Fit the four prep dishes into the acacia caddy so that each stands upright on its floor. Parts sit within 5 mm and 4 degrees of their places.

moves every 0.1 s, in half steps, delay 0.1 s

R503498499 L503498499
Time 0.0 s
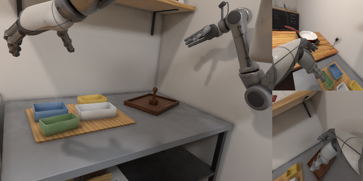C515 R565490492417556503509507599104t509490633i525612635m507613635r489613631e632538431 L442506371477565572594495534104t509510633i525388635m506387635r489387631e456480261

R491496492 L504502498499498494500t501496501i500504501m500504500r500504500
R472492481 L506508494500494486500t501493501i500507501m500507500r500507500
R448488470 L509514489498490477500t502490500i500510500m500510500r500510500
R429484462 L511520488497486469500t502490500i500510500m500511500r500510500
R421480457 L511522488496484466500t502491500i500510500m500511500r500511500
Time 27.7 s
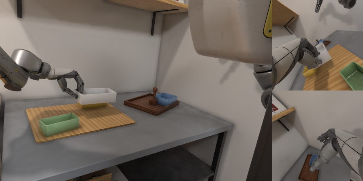C515 R583482472432556546560507580104t509490633i525612635m507613635r489613631e629532401 L443559439538588527428547449000t517458633i525443635m508443635r488441631e409483341

L550496551501494498500t504462479
L564496569501492498500t504462479
L573496578502492497500t504462479
L575496579504490498500t504462479
L575496579504490498500t504462479
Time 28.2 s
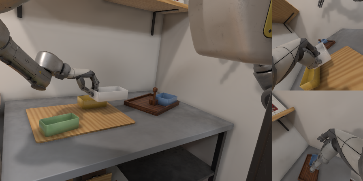C515 R583482473432556546560507580104t509490633i525612635m507613635r489613631e629532402 L458559456537588529432547444000t517458633i525443635m508442635r488441631e413489351

L575496579503490499500t504462479
L575496579503490499500t504462479
L575496579504490498500t504462479m498514492
L575496579504490498500t504462479
L575496579503490499500t504462479
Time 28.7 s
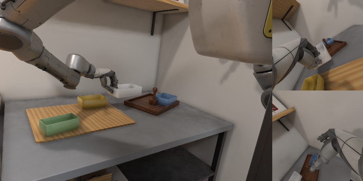C515 R583482472432556546560507580104t509490633i525612635m507613635r489613631e628532402 L477560478535587533437548439000t517458633i525443635m509443635r488441631e422496368

L575496579501490498500t504462479i495523488
L575496579502490497500t504462479m496514492
L576496580504490498500t504462479
L576496580503490499500t504462479i495524487m496515491
L575496579503490499500t504462479
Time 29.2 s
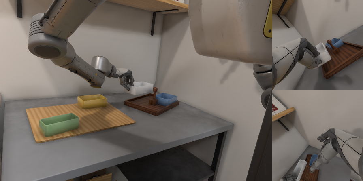C515 R583482472432556546560507580104t509490633i525612635m507613635r489613631e628532402 L497560501534587536443549434000t517457633i525443635m510443635r488441631e437502387

L575494579504490498500t504463479m498514492
L569506570504490498500t504462479m504510494r501505498
L554524556503492499500t503462479
L535536531504494501500t503463479m499513492
L518536502t503463479m498514492
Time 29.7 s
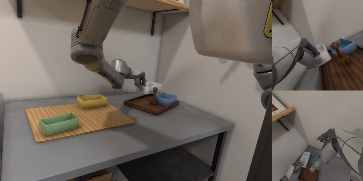C515 R583482473432556546560507580104t509490633i525612635m507613635r489613631e628532402 L514564520532587538448550430000t517457633i525443635m508443635r489441631e460505404

L504528486503498499500t503463479
L498512489t503462479m496515491
Lt503462479
Lt503463479m498514492
Lt503462479m503510494
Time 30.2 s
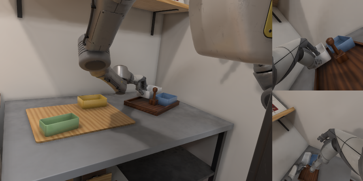C515 R583482472432556546560507580104t509490633i525612635m507613635r489613631e628532402 L515570519531587539449550430000t517458633i525443635m502444634r489442631e466510403

Lt503462479
L499494494t503463479m501512493
L499494494t503463479
Lt503463479
Lt503463479m499513492
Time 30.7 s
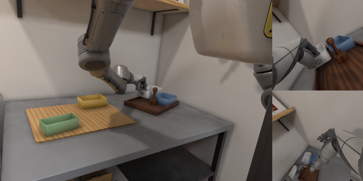C515 R583482472432556546560507580104t509490633i525612635m507613635r489613631e628532402 L515570519531587539449550430000t517457633i525443635m507443635r489441631e466510403

Lt503463479
L501496496t503463479
Lt503463479m497514491
Lt503463479
L501494496t503463479m499513492
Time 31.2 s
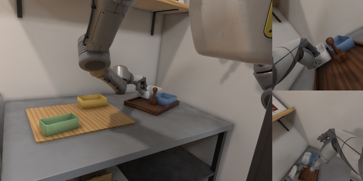C515 R583482473432556546560507580104t509490633i525612635m507613635r489613631e628532402 L515570519531587539449550430000t517458633i525443635m504443634r489442631e466510403

Lt503463479m504510494
Lt502463479m502511494
L500494493500504500500t502463479m498513492
L499496490500506500500t502463480
L501496488501506498500t502463480m500513493
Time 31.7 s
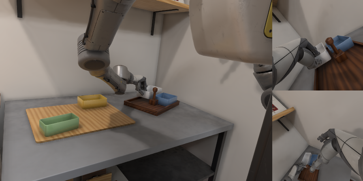C515 R583482472432556546560507580104t509490633i525612635m507613635r489613631e628532402 L515570518531587538448549431000t517457633i525443635m504443634r489441631e466510403

L499496490501506498500t502463480m502512494
L500494493t502463480
L501494496501502498500t502463480m501512493
Lt502463480m499513492
L501494496t502463480
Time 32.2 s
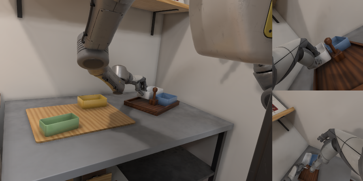C515 R583482472432556546560507580104t509490633i525612635m507613635r489613631e628532402 L515570517533587537445549432000t517457633i525443635m505443635r489441631e465509404

Lt501463480
Lt501463480
L501496496t501463480
L502498489503498499500t501463480
L502500482503496499500t501463480
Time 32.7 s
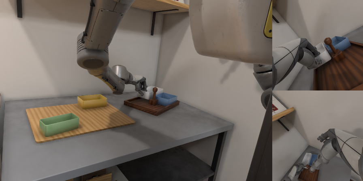C515 R583482472432556546560507580104t509490633i525612635m507613635r489613631e628532402 L515571517533587537445549432000t517457633i525443635m507443635r489441631e465509404

L501498484501496498500t501463480
L501498491t501463480
L502502497t501463480
L502506497t501463480
L502508497502500501500t501463480r500505498
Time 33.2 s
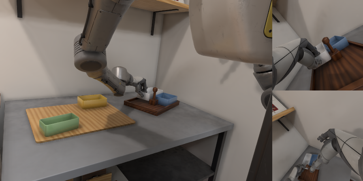C515 R583482472432556546560507580104t509490633i525612635m507613635r489613631e628532402 L515572515532587537447549431000t517457633i525443635m507443635r489441631e463511401

L501510496t501463480
L501512498t501463480
L501508498t501463480
L501502498t501463480
Lt501464480
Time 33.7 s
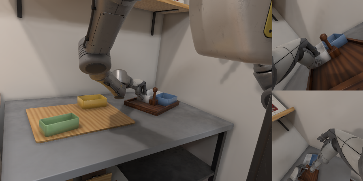C515 R583482472432556546560507580104t509490633i525612635m507613635r489613631e628532402 L515576515532587537447549431000t517457633i525443635m507443635r489441631e467513402

Lt501464480
Lt501464480m498514492
Lt501464480
Lt501464480
L502496497499500502500t500480492i497513494m499507496r500502499
Lt500500501i500501500m501500500r500500501
L499496497499500502500t500501500i500499500r500499500
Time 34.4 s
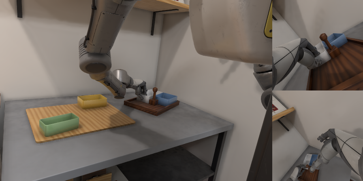C515 R583482472432556546560507580104t509490633i525612635m507613635r489613631e628532402 L516576515531588536446548430000t517458633i524442635m506443635r489441631e467512402

Lm501499500
Lt500500499i500500499r500499499
Lt500500499i500500499m500499499r500498500
Lt499504499i500495499m500495499r500495500
Lt499506501i500493500m499492500r500494500
